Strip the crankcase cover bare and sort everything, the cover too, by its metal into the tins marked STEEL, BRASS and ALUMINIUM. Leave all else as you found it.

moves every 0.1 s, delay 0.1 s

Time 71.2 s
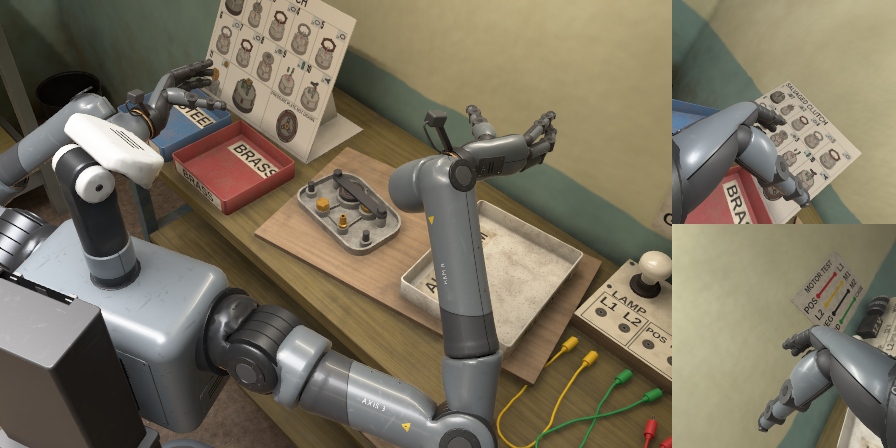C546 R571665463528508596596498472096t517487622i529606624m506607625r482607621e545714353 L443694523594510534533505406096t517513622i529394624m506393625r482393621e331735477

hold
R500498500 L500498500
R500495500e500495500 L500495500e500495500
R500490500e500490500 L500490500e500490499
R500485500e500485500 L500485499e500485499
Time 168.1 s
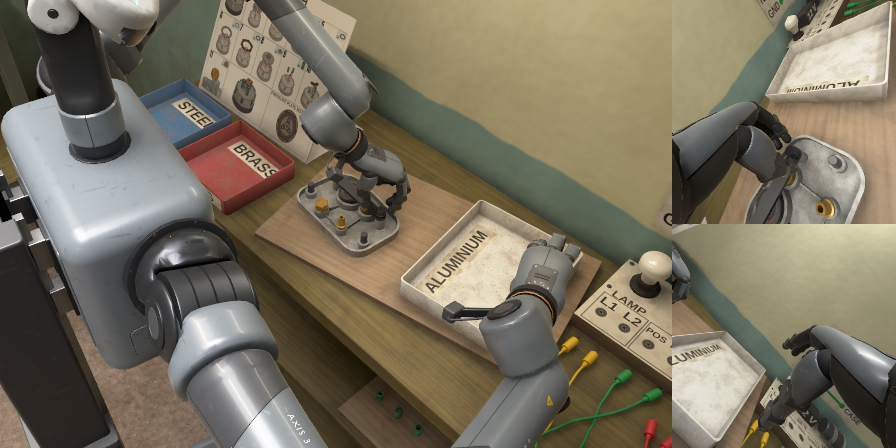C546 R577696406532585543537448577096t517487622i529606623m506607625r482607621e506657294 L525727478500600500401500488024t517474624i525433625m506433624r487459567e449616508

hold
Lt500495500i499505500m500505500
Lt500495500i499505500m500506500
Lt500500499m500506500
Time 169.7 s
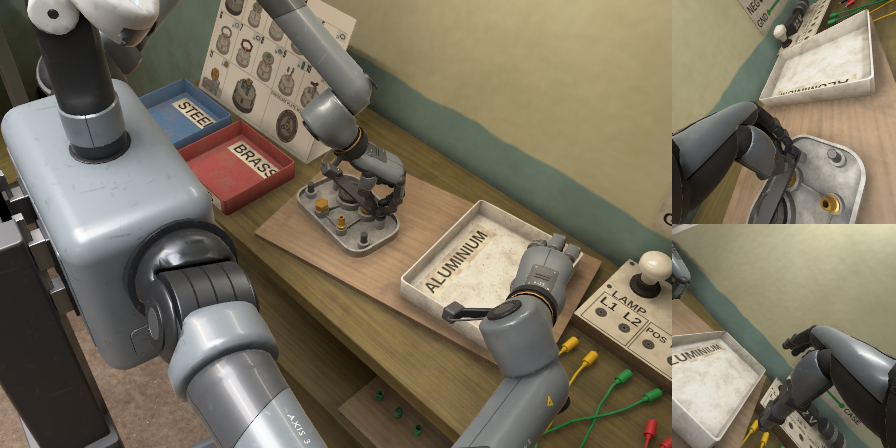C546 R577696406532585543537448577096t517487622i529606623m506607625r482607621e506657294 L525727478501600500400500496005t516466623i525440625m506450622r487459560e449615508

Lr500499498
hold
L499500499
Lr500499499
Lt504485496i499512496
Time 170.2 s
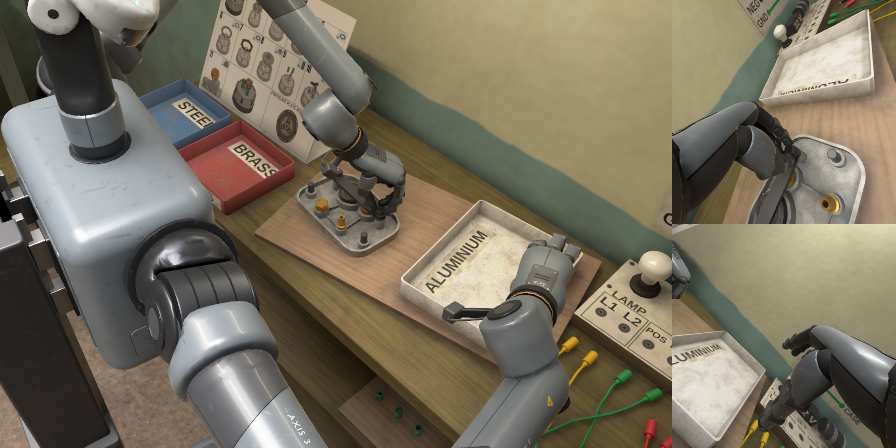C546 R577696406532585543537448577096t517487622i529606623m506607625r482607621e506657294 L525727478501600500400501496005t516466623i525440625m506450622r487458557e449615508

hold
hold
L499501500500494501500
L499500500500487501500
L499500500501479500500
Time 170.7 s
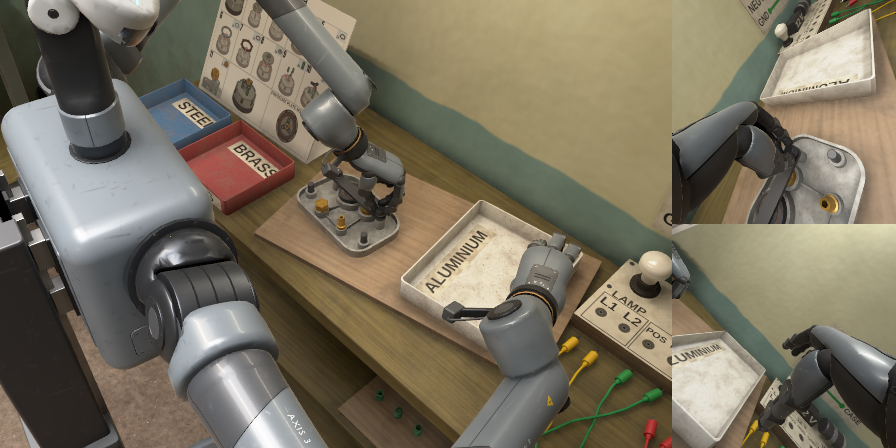C546 R577696406532585543537448577096t517487622i529606623m506607625r482607621e506657294 L525727478500600500400500492004t516466623i525439626m506450622r486458557e449616508

L499500500501473499500e508507498
L500500500501469499500
L500500500501466500500
L500500500500462500500
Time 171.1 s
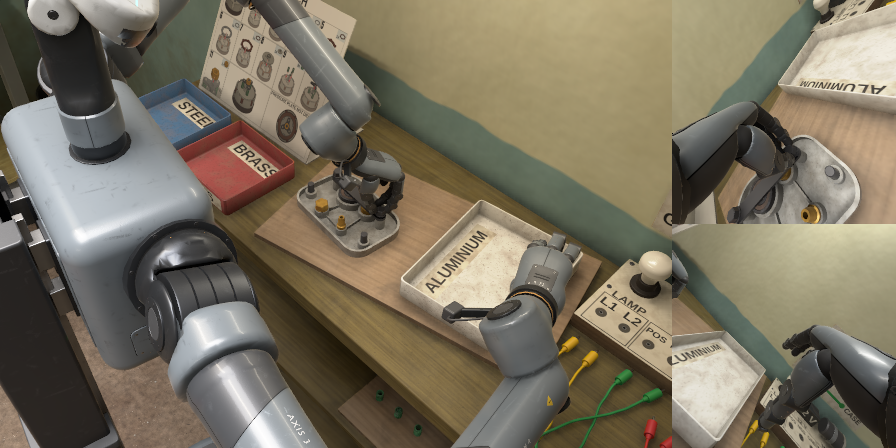C546 R577696406532585543537448577096t517487622i529606623m506607625r482607621e506657294 L525728478500600500411500455004t516466623i525440626m506450622r486458557e452619507

L501500500500458500500
L501500500501455500500
L501500500501452500500
L501500499501450499500e525518481
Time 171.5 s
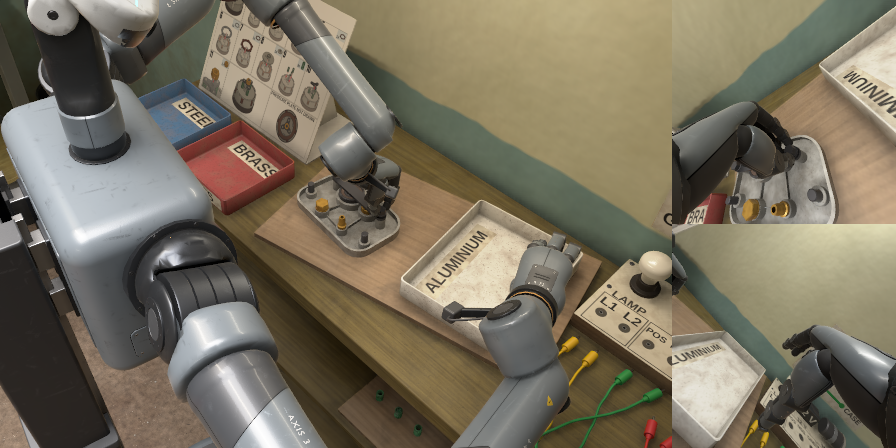C546 R577696406532585542537448577096t517487622i529606623m506607625r482607621e506657294 L525728477500600500462500407004t516466623i525440625m506451622r486458557e464627500

L501499499501449499500
L501499500500448500500
L501499500500448500500
L501499500500448500500
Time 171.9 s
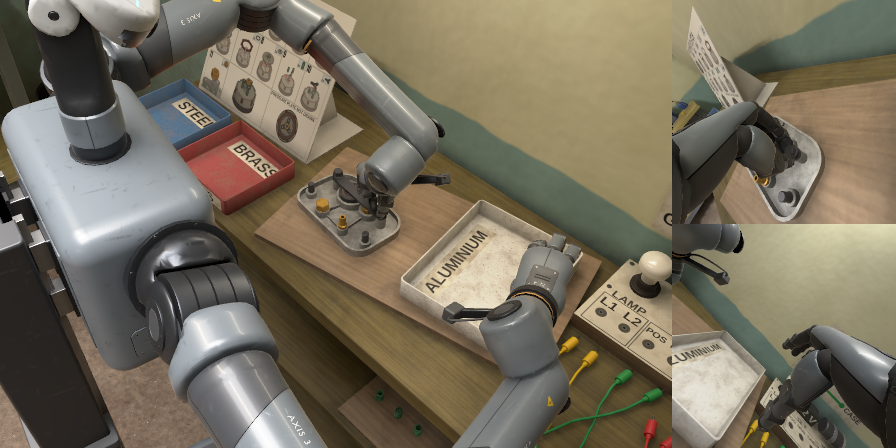C546 R577696405532585543537448577096t517487622i529606623m506607625r482607621e506657294 L525728477500600500530500405004t516466623i525440626m506451622r486458557e471634494

L501499500500448499500t505486495i499513495m500501500
L501500500500449499500
L501499500500449499500
L501499500500448499500
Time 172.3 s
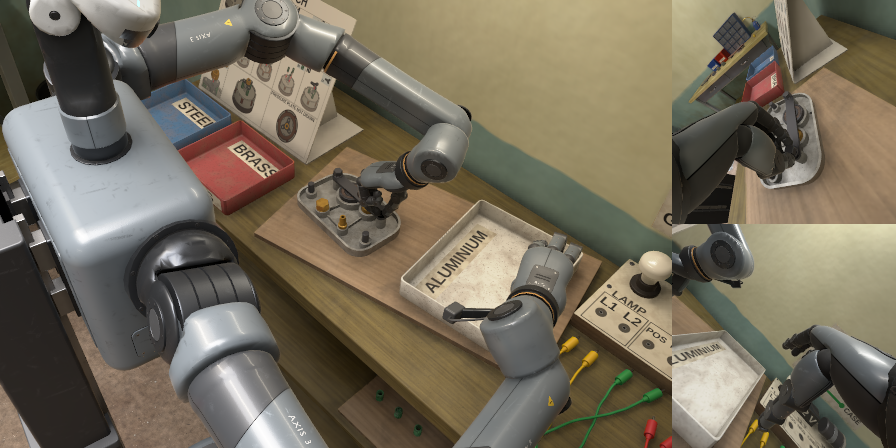C546 R578696405532585542537448577096t517487622i529606623m506607625r482607621e506657294 L525728476500600500589500454004t516466623i525440625m506451622r486458557e474645491

L501500501500448499500
L500500501500449499500m500499501
L500499501500449500500
L500500501500449500500
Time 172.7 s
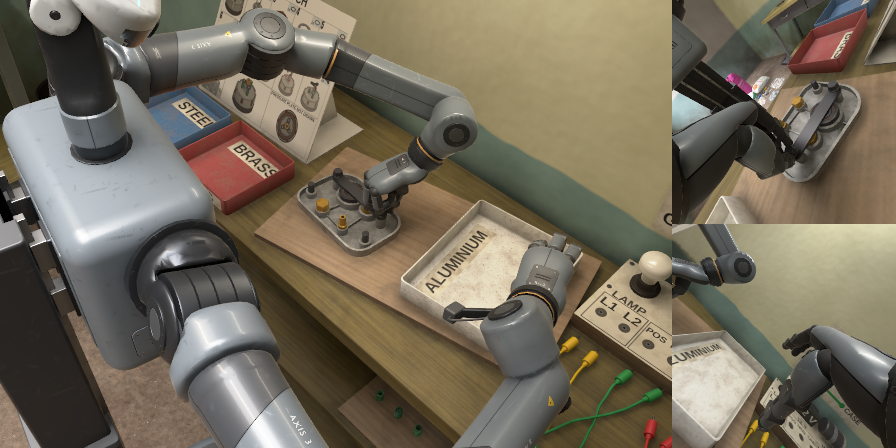C546 R578696406532585543537448577096t517487622i529606623m506607625r482607621e506657294 L526728477500600500592500540004t516466623i525440625m506451622r486458557e469656496

L499500501501448499500
L499500501501448499500e464501532
L499500501500448499500
L499500501500448498500
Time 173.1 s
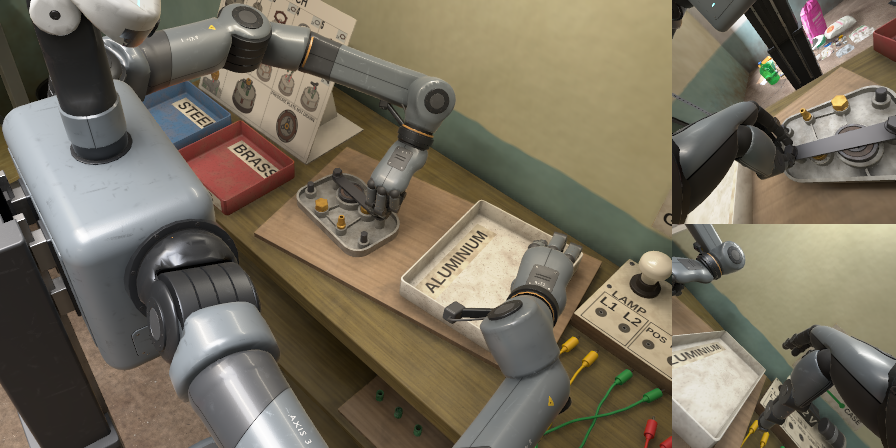C546 R578696406532585543537448577096t517487622i529606623m506607625r482607621e506657294 L526728477499600501545500589004t516466623i525440625m506451622r486458557e460657506

L498500500500448498500
L498500500500448499500
L498500500500449499500
L498501499500450499500
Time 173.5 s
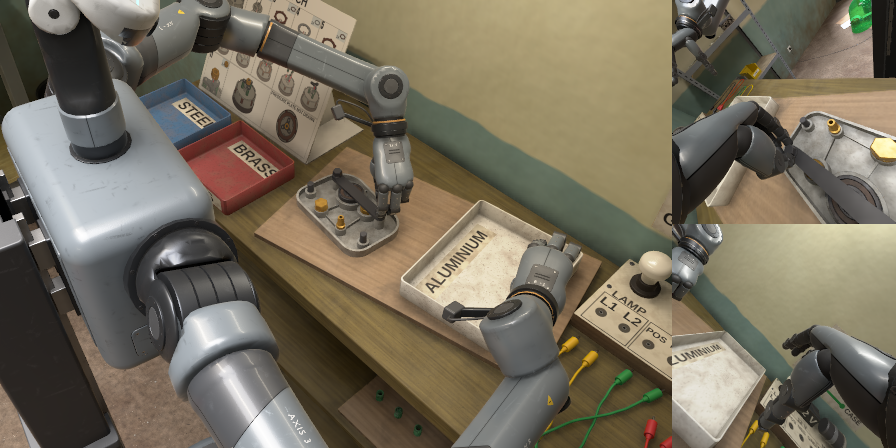C546 R577696406532585543537448577096t517487622i529606623m506607625r482607621e506657294 L526728478499600500459499591004t516466623i525440625m506451622r486458557e437654519

Re500500500 L498501499501452499500e483461507
L497501499501459499500
L497501498501467499500e512448492
Re501496500 L498500499500479500500e516455489
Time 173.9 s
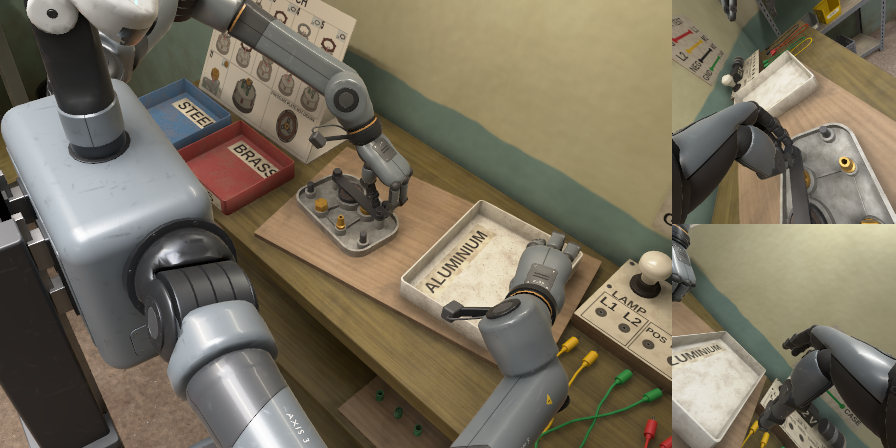C546 R577696406532585543537448577096t517487622i529606623m506607625r482607621e506657294 L526727479499600500414499551004t516466623i525440625m506451622r486458557e434641521

L498499500500491500500
L498497500
L499495500
L499494500
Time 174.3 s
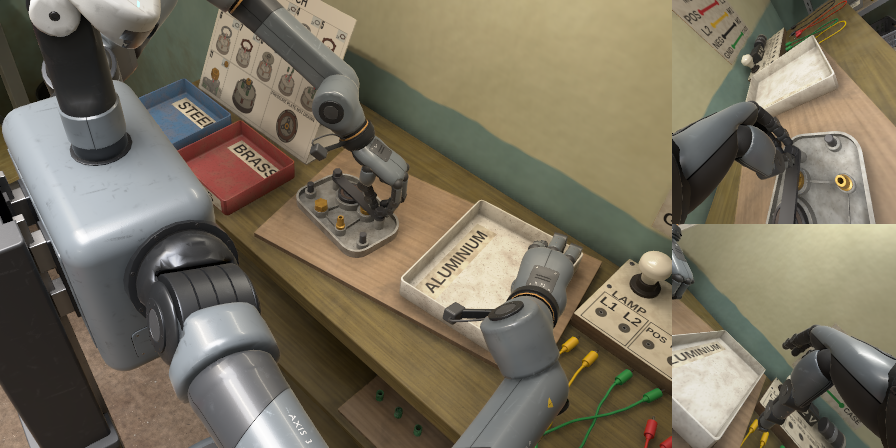C546 R578696405532585543537448577096t517487622i529606623m506607625r482607621e507657294 L525727478499600500406500533004t516466623i525439625m506450623r486458557e438629517

hold
hold
hold
L500498499
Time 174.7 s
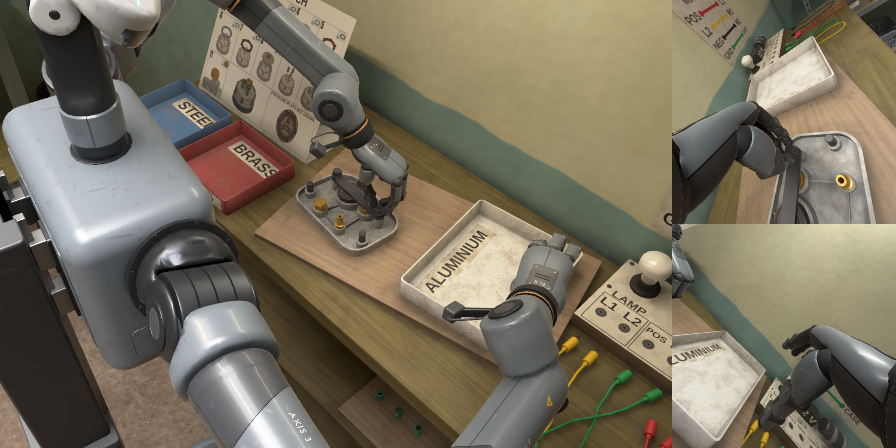C546 R577696406532585543537448577096t517487622i529606623m506607625r482607621e507656294 L525726478500600500406500533004t517466623i525439625m506450623r486458557e438628517

L500500499t505486495m500501499
L500502499
L500502500
L500502500t504489497i499510497
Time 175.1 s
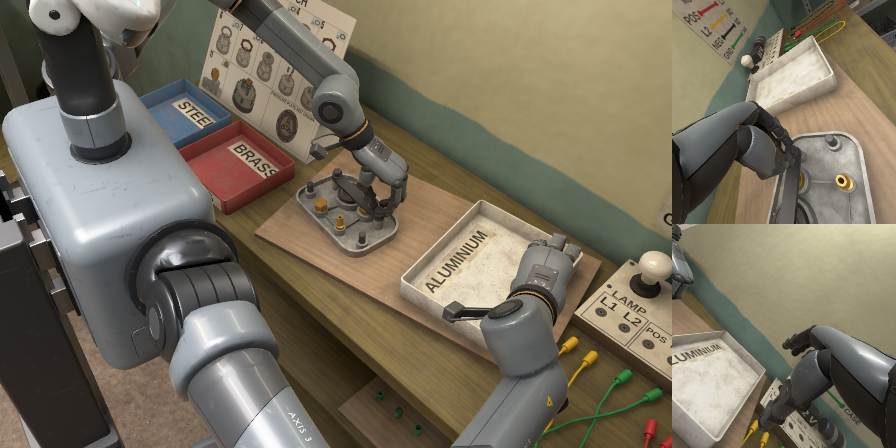C546 R577696406532585542537448577096t517487622i529606623m506607625r482607621e507656294 L525727478500600500406500534004t517466623i525440625m506451622r486458557e438629517

Lt501496499i500503499
Lt500501500i500499500m500499500
Lt500501500i500499500m500498501
Lt500501500i500498500m500497501
L499501500t500502500i500498500m500496501
Lt500506500i501495500m500491501r500501501
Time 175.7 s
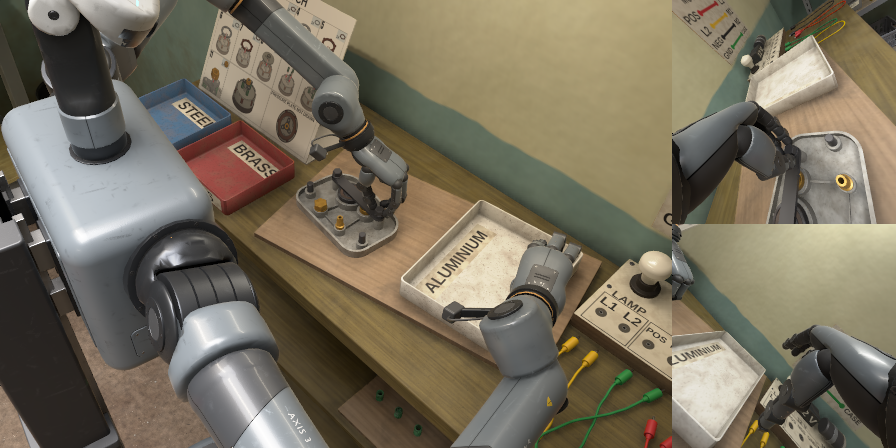C546 R577696406532585543537448577096t517487622i529606623m506607625r482607621e507657294 L525727478500600500406500533008t517468623i525438625m506450622r486458557e438629517

Lt500507500i501495499m500487501r500501505
Lt500504500i500497499m500488501r500502506
Lt500501500m500492501r500501506
L500499499500502500500r500501505
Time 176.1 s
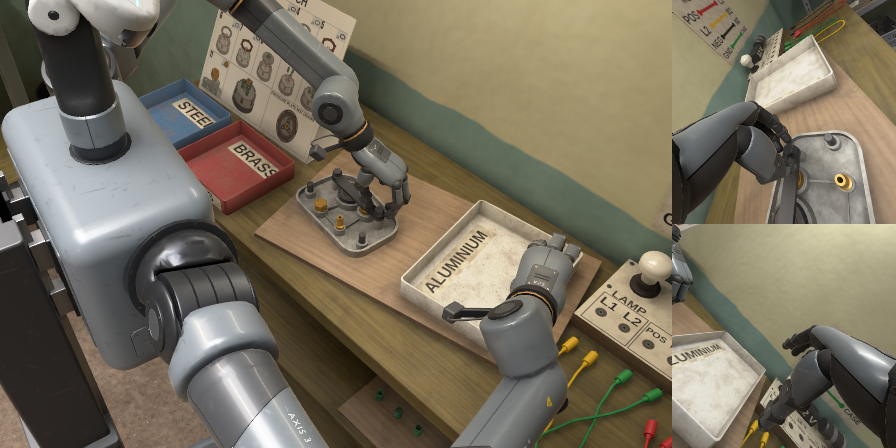C546 R577696406532585543537448577096t517487622i529606623m506607625r482607621e507657294 L525728478500600500406500534023t517474623i525433625m506437624r487459561e438629517

L501498498500513500500
L501496499500525500500r500500502
L500497500499535500500
L500499500499542499500
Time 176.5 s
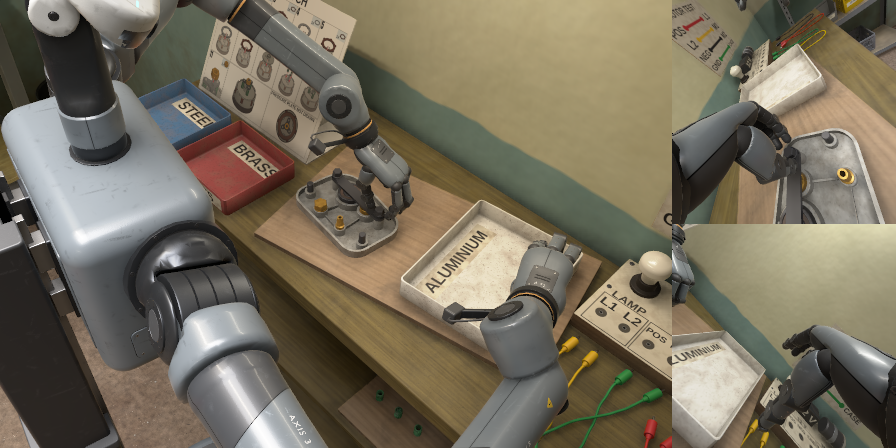C546 R577696405532585543537448577096t517487622i529606623m506607625r482607621e507657294 L525726478499600501417499556024t517474623i525433624m506434624r487460566e434643521

L500500499499548499500
L500500499500551499500
L500500499500552500500
L500500500500553500500
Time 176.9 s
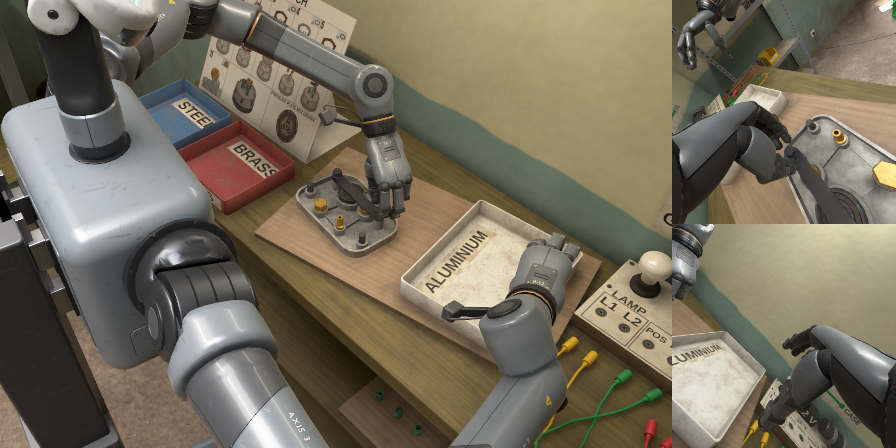C546 R577696406532585542537448577096t517487622i529606623m506607625r482607621e507656294 L525727478500600500476500597024t517474623i525433624m506434624r487460566e445653516

L500499501500553500500
L500500501501553501500
L501500501502553501500
L501500501502553500500
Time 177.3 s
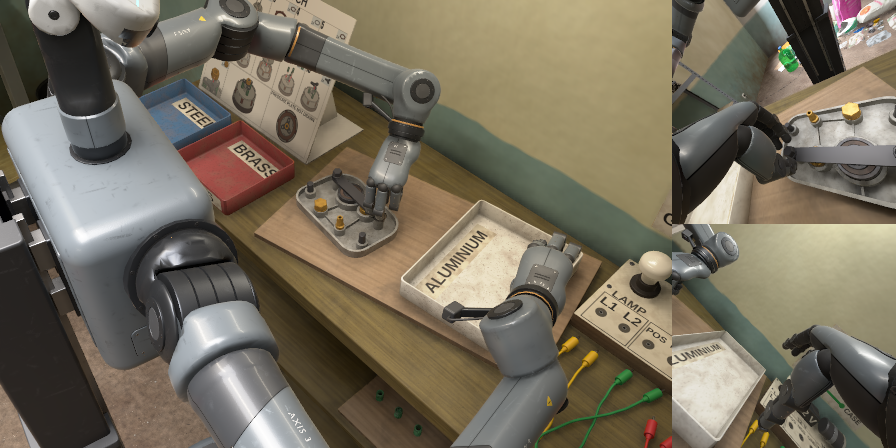C546 R577696406532585542537448577096t517487622i529606623m506607625r482607621e507656294 L525727478500600498553501585024t517474623i525433624m506434624r487460566e463655504

L500499501502553500500
L500499502502553500500
L500500503502553500500
L500500503502553500500
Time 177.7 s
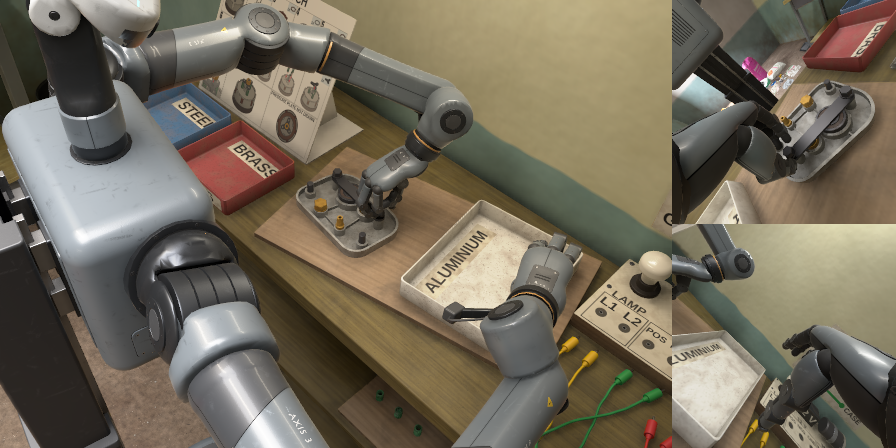C546 R578696405532585542537448577096t517487622i529606623m506607625r482607621e507656294 L525727477500600498595500531024t517474623i525433624m506434624r487460566e471652495

L500499502502553500500e509476491
L501499502501553500500
L500500501501552500500
L500500501501552500500
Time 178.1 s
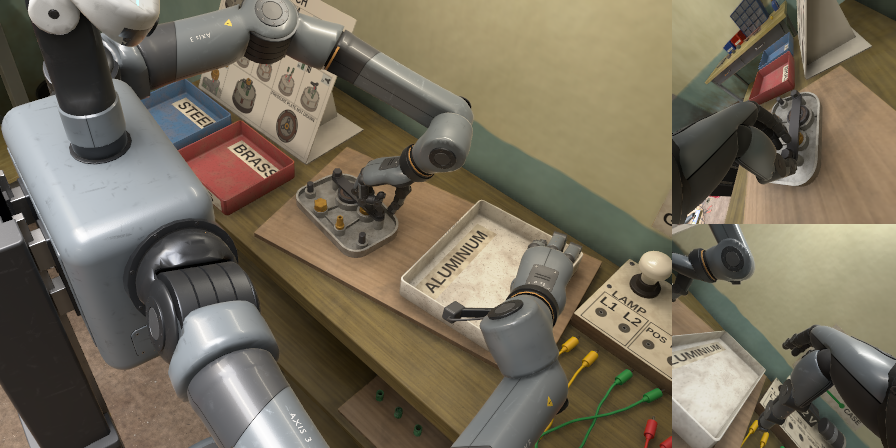C546 R577696405532585543537448577096t517487622i529606623m506607625r482607621e507656294 L525727478500600499583499444024t517474623i525433624m506434624r487460566e474641491

L500499501500552501500
L500499501500552501500
L500500500500552500500
L499500500500552500500e482473512
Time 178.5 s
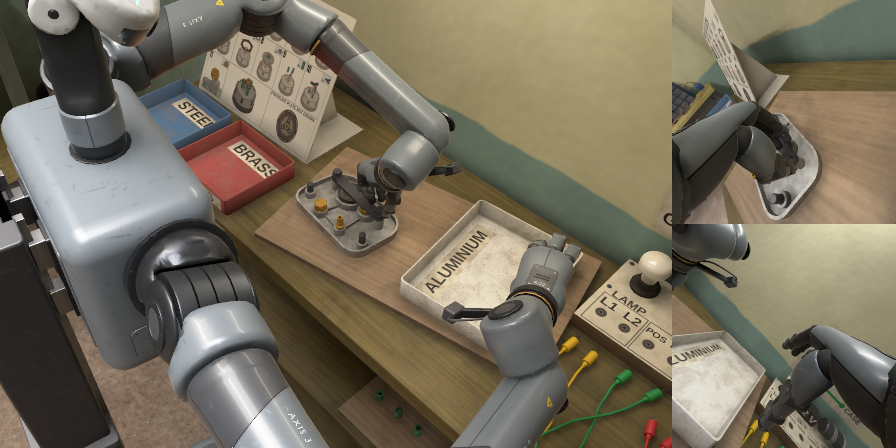C546 R577696406532585543537448577096t517487622i529606623m506607625r482607621e507657294 L526727478500600500517500401024t517474623i525433624m506434624r487460566e469630495

L499500500500551501500
L499500500500549501500
L499500500499546501500
L499500500499542501500t500499500
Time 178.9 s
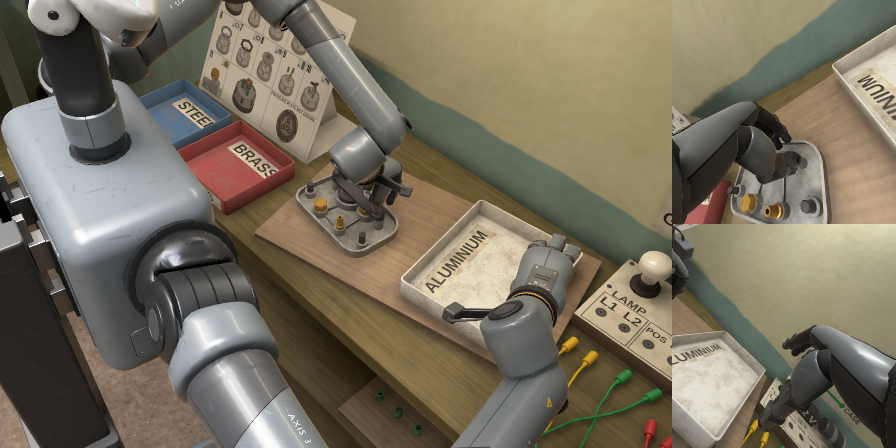C546 R577696405532585543537448577096t517487622i529606623m506607625r482607621e507657294 L526727477500600501451500413025t517474623i525433624m506434624r487460566e462622500

L499500501499538500500
L499501501499535500500
L500500500499532500500
L500500500499529500500e489491503
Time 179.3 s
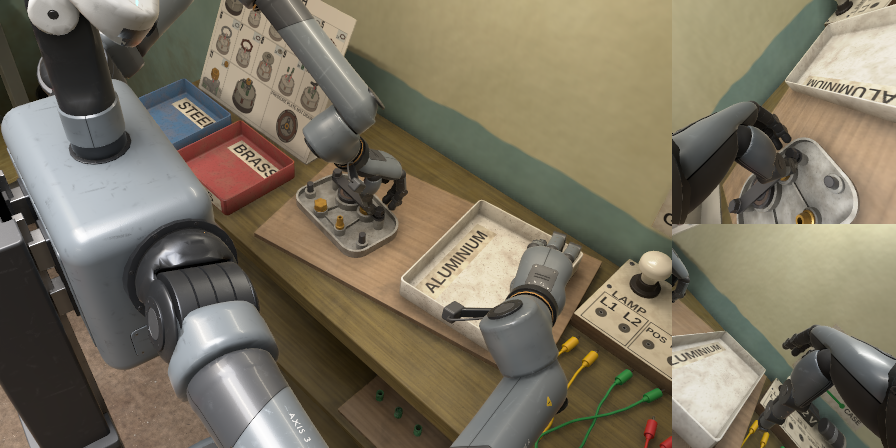C546 R577696406532585543537448577096t517487622i529606623m506607625r482607621e507657294 L525727477500600500407500462024t517473623i525433624m506434624r487460566e450618508

L500501501500524500500
L500503501500518500500t500501500
L500503501499510500500t500496500i500504500m500504500
L500502501499504500500
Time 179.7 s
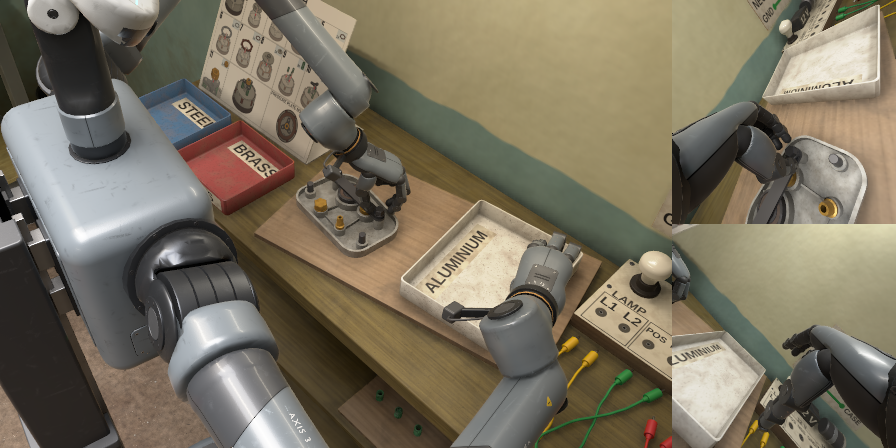C546 R577696406532585543537448577096t517487622i529606623m506607625r482607621e507656294 L525727477500600501400500494024t517473623i525433624m506434624r487460566e449615507

Li500504500m500504500
L500500500t500501500i500504500m500504500
Li500504500m500504500
Li500504500m500504500
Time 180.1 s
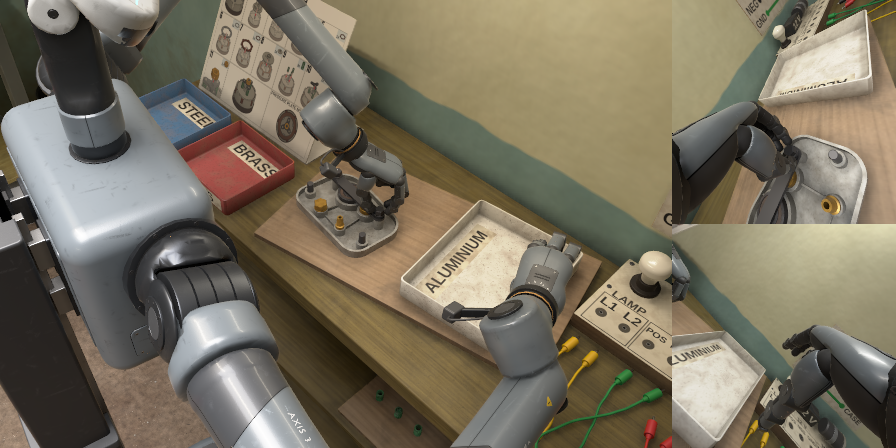C546 R577696406532585543537448577096t517487622i529606623m506607625r482607621e507656294 L525728478500600500400500496016t517471623i525437624m506438624r487460566e449615507

Li500499500m500504500
Li500499500m500504500
Lm500504500
Lm500505500
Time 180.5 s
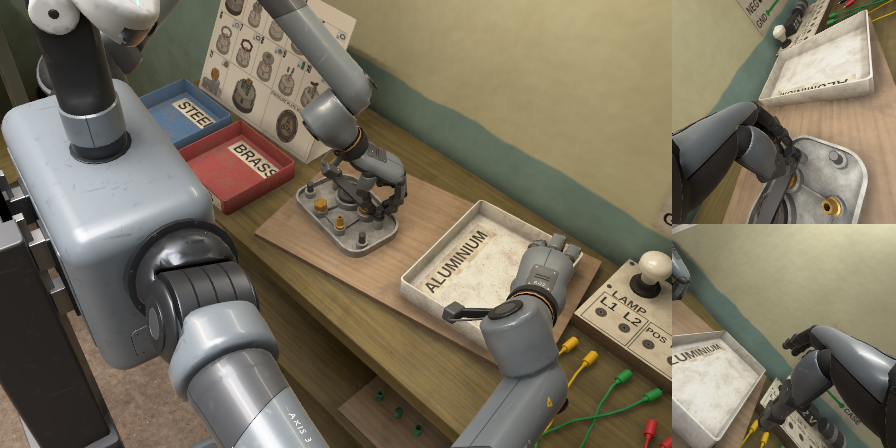C546 R577696406532585543537448577096t517487622i529606623m506607625r482607621e507656294 L525728478500600500400500496014t517472623i525438625m506444624r487460566e449615507

Lt500499500i500501500m500499500
Lt500492499i500504499m500502499r500500499
Lt501486497i499507498m500504498r500500497
Lt501484496i499508498m500506497
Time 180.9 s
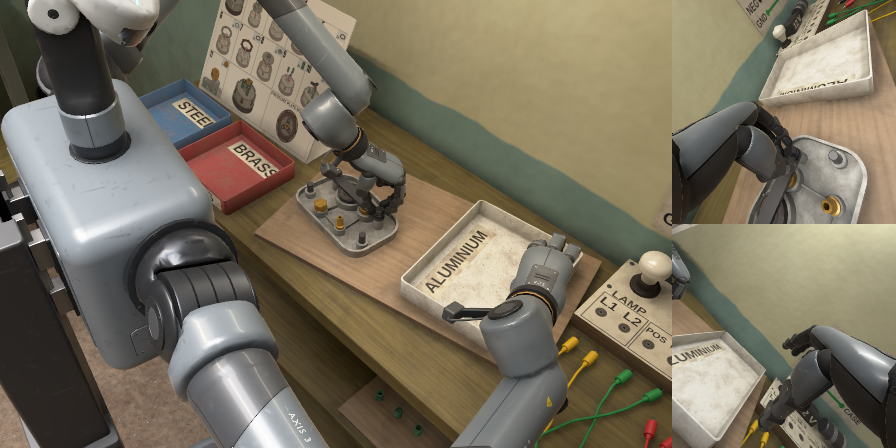C546 R577696406532585543537448577096t517487622i529606623m506607625r482607621e507656294 L525728478500600500400500496012t517471623i525439625m506446624r487460566e449615507

Lt502486496r500500497
Lt503486496i499510497m500504499r500500497
Li499511497r500500497
Lr500500497
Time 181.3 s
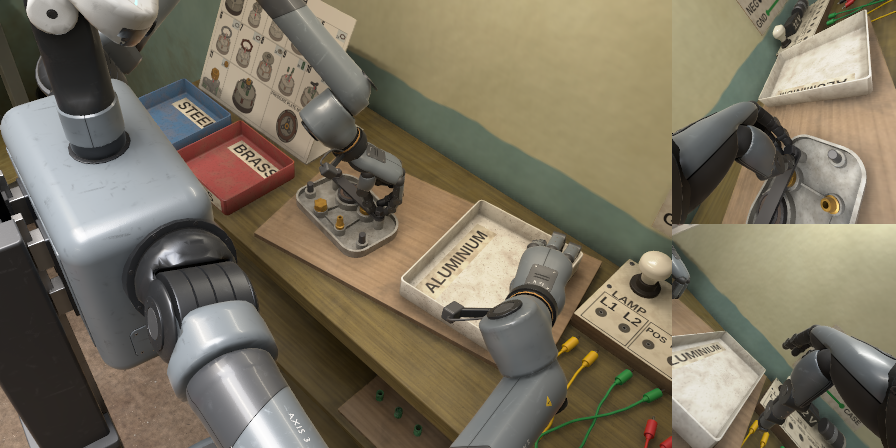C546 R577696406532585543537448577096t517487622i529606623m506607625r482607621e507656294 L525728478500600500400500496005t516467623i525440625m506451622r487460562e449615507

Lt504485495r500500497
L500500500500496500500m500501499
L499500500500490500500r500499498
L499500500500484500500
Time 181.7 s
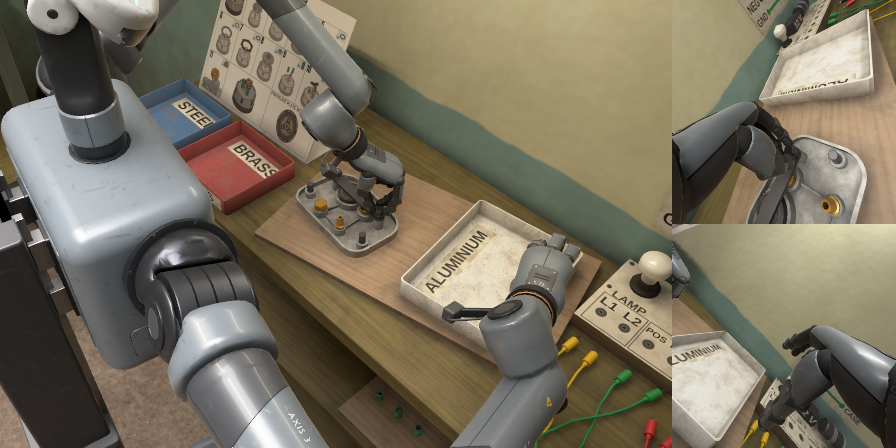C546 R577696406532585543537448577096t517487622i529606623m506607625r482607621e507656294 L525728478500600500400500491004t516467623i525440625m506453622r487460559e448616508

L499500500501477500500
L499499500501472500500t504486496i499511496r500499499
L500499500500470500500
L500499500500467500500e519506490
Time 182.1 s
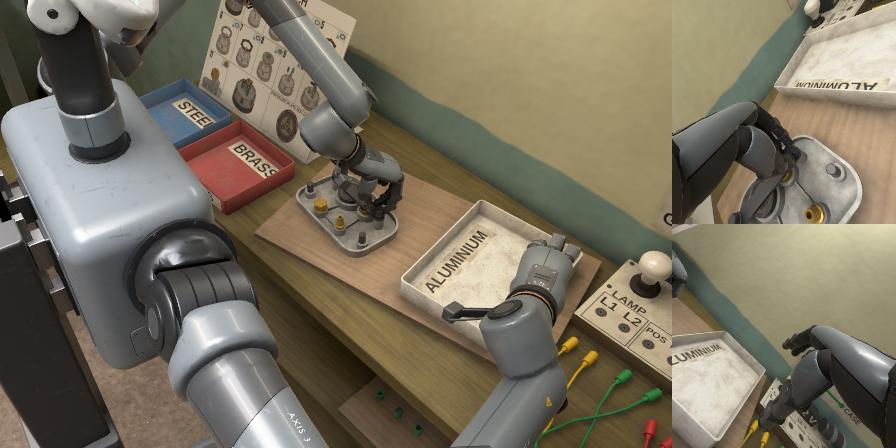C546 R577696406532585543537448577096t517487622i529606623m506607625r482607621e507656294 L524728478500600500410500456004t516467623i525440625m506453622r487458557e452620508

L499499500501463500500
L499499500501460500500
L499499499501457500500
L500499499501454500500
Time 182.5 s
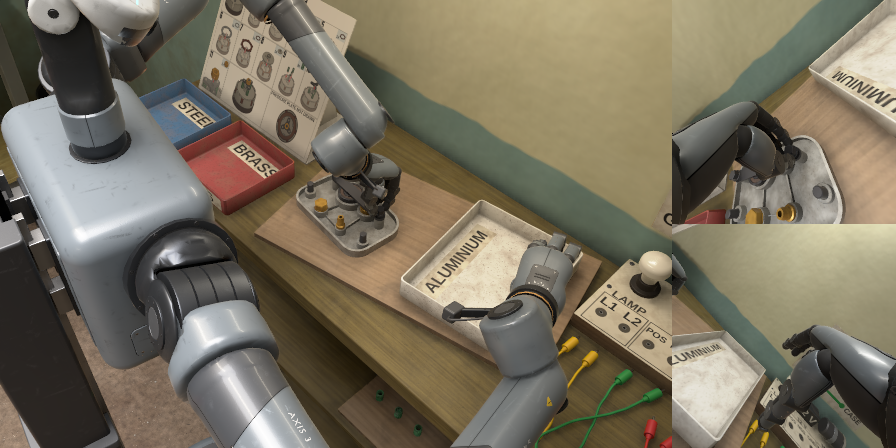C546 R577696406532585542537448577096t517487622i529606623m506607625r482607621e507656294 L524728478500600500442500419004t516467623i525440625m506453622r487458557e459623504

L500499499500452500500
L500499499500451499500
L500499499501451499500e518519484
L500499498501451500500
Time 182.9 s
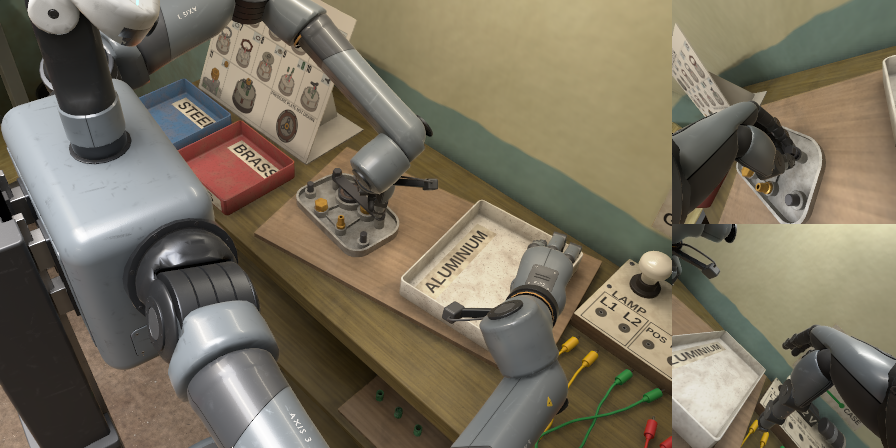C546 R577696406532585542537448577096t517487622i529606623m506607625r482607621e507656294 L524728477500600500520500402004t516467623i525440625m506453622r487458557e470634495

L501499498500452500500
L501499499500451500500
L501499499500451499500
L501499499500452499500
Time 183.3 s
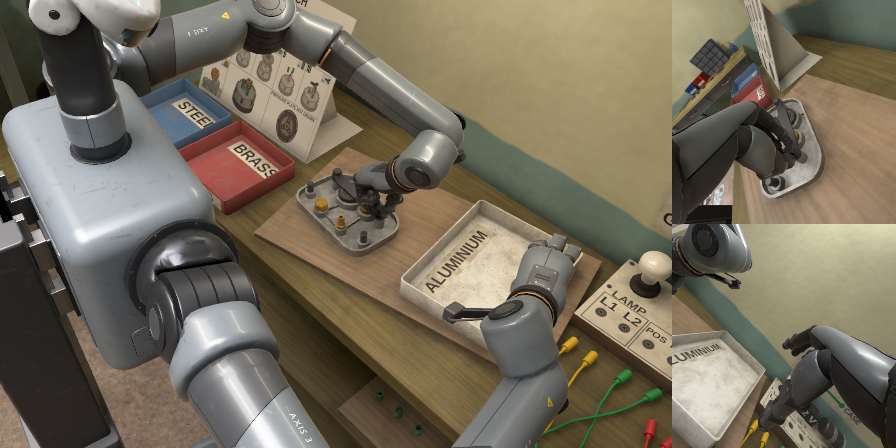C546 R578696406532585542537448577096t517487622i529606623m506607625r482607621e507656294 L524728476500600500582500442004t516467623i525440625m506453622r487458557e474645491

L501499499500452499500
L501499499500456500500
L500499500500464500500t505486496m500500501r500499500
L500499500500477499500
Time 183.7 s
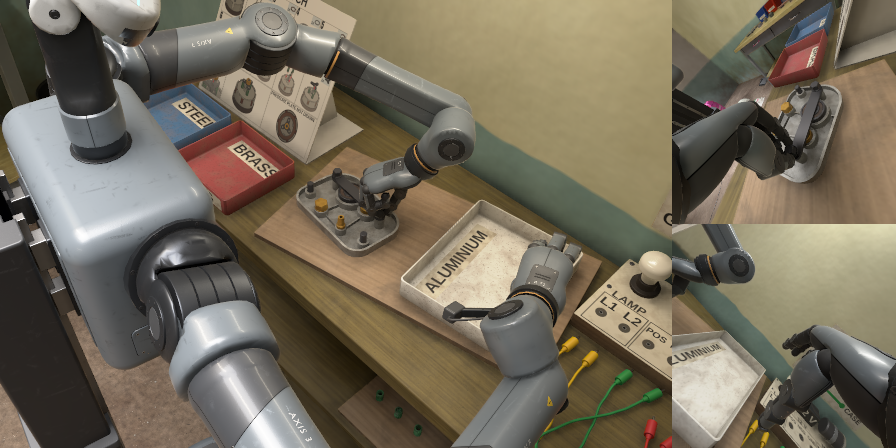C546 R578696406532585542537448577096t517487622i529606623m506607625r482607621e507656294 L525728476499600500600501508004t516467623i525440625m506453622r487458557e473652493

hold
L499499500500499500500
hold
hold
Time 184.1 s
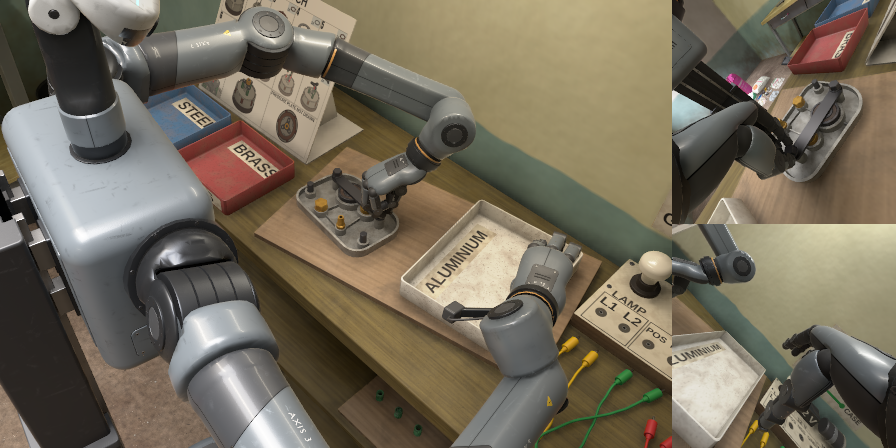C546 R577696406532585543537448577096t517487622i529606623m506607625r482607621e507656294 L525728476500600499598500522004t517467623i525440625m506453622r486457557e472653493

hold
L499498500
L499496500
L500494500
L500493500
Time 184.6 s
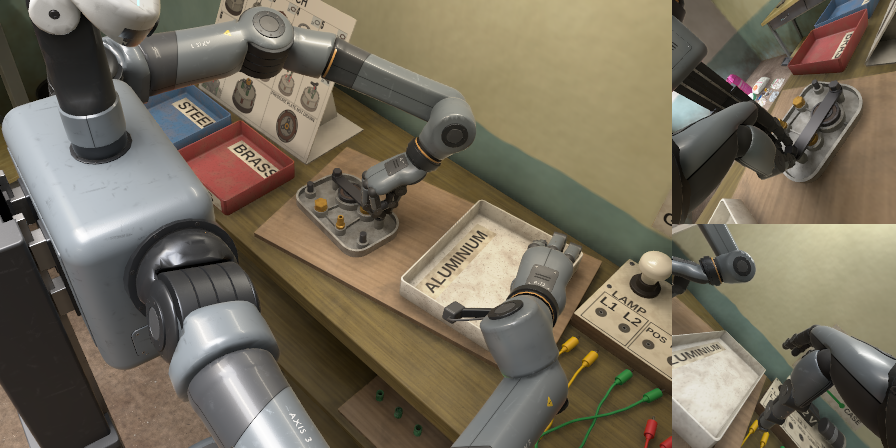C546 R578696406532585543537448577096t517487622i529606623m506607625r482607621e507656294 L525727476500600499598500521004t517467623i525439625m506453623r486457557e472653494

Lt504485495i499515495m500502499
L499496499m500504498
hold
L500497499
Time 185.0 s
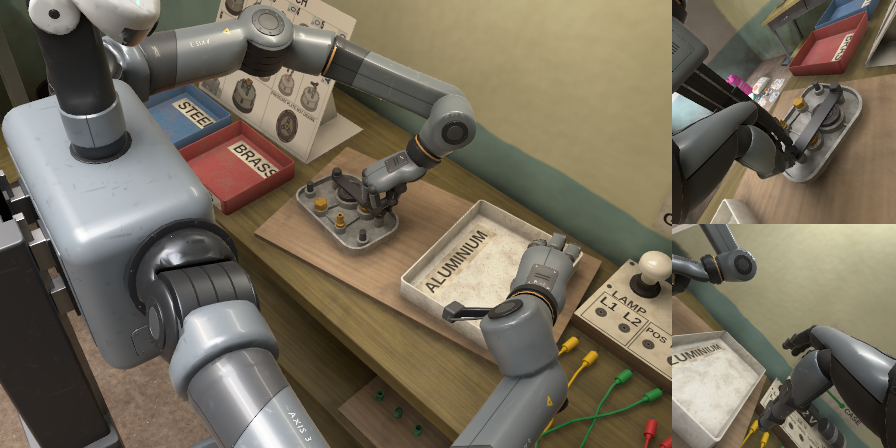C546 R577696406532585543537448577096t517487622i529606623m506607625r482607621e507656294 L525726476500600499598500521003t517466623i525439626m506455621r486457557e472652494

hold
L500500499
L500502499
L500502500
L499501500t503489497i499511496
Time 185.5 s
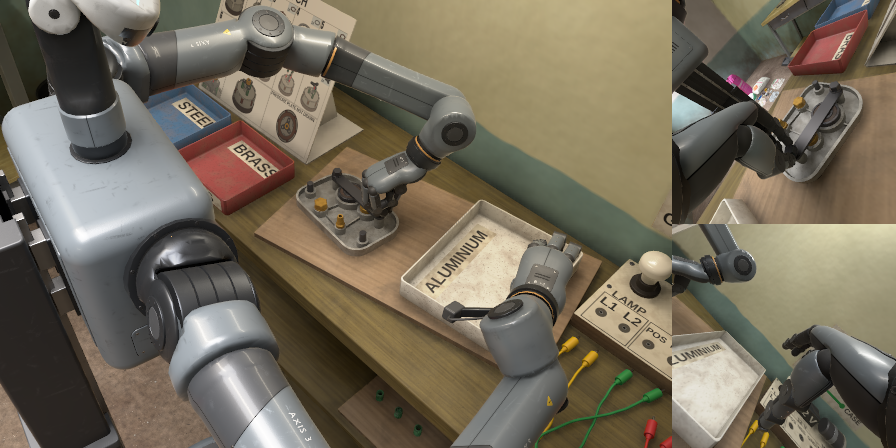C546 R577696406532585542537448577096t517487622i529606623m506607625r482607621e507656294 L525727476500600499598500521002t517466623i525439626m506456621r486457557e472653494

L499500500t501496499i500504499
Lt500501500i500499500m500499500
Lt500501500i500498500m500498500
Lt501501500i500498500m500497501
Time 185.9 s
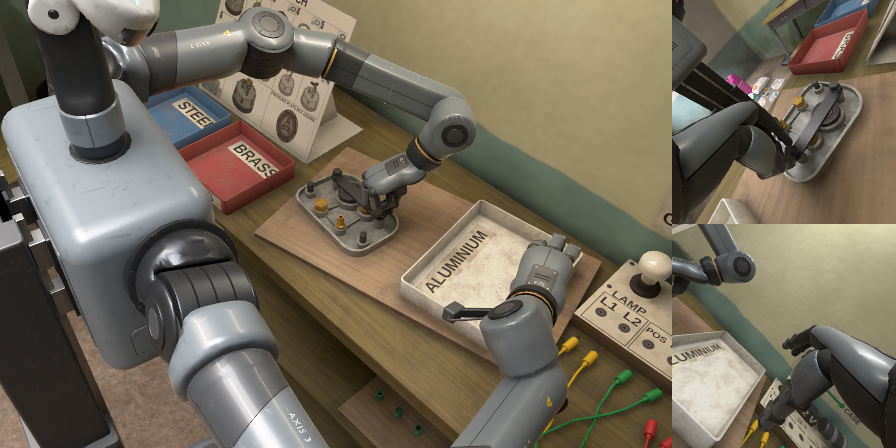C546 R577696406532585543537448577096t517487622i529606623m506607625r482607621e507656294 L525728476500600499598500521006t516469624i525438626m506455621r486457557e472653493

Lt501502500i500498500m500497501
Lt500505500i500495500m500492501r500501501
Lt500507500i501495500m500484502r500501505
Lt500504500i500497499m500483502r500503507
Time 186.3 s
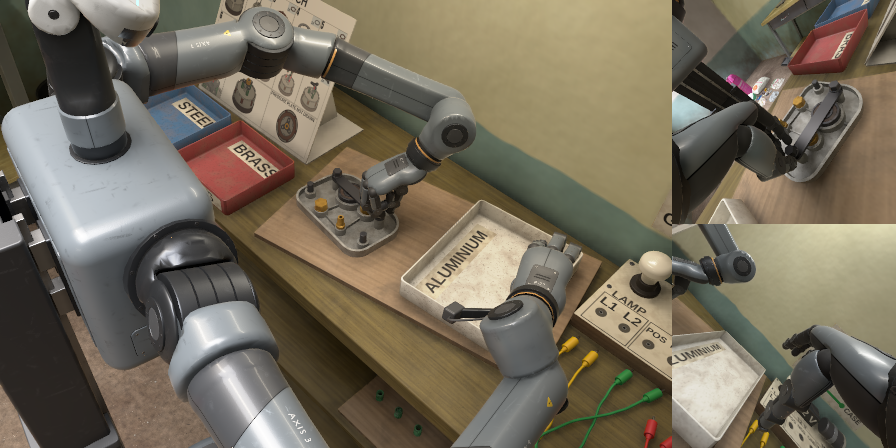C546 R577696406532585543537448577096t517487622i529606623m506607625r482607621e507656294 L525727476500600499598500521017t517473624i525433626m506446622r487458558e472653493

Lt500501500m500488502r500502507
Lt500499500m500494501
Lr500500503
L500500500500502500500t500499500
